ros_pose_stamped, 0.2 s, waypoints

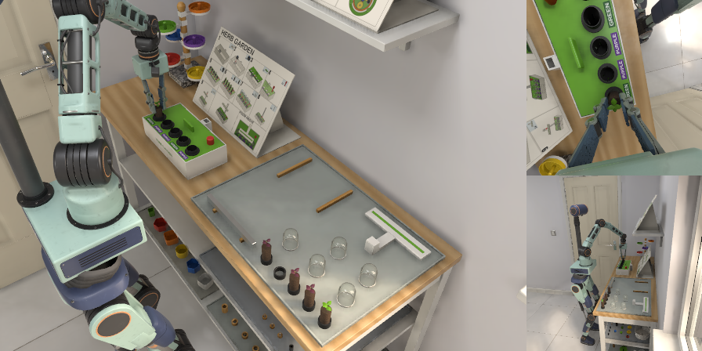R 390 393 127, -1 -1 -100, -100 0 1, 25. Base. Camera -151 -935 1058, 44 60 -67, 80 -60 0
pose: {position: {x: 0.3904, y: 0.3931, z: 0.1266}, orientation: {x: 0.707, y: -0.707, z: -0.001, w: 0.005}}
gripper: {position: 0.0251}
base: {forward: 0.0000, left: 0.0000, turn_left: 0.000}

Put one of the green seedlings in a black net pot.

pose: {position: {x: 0.3904, y: 0.3931, z: 0.1119}, orientation: {x: 0.707, y: -0.707, z: -0.001, w: 0.004}}
gripper: {position: 0.0239}
base: {forward: -0.0002, left: 0.0000, turn_left: 0.000}
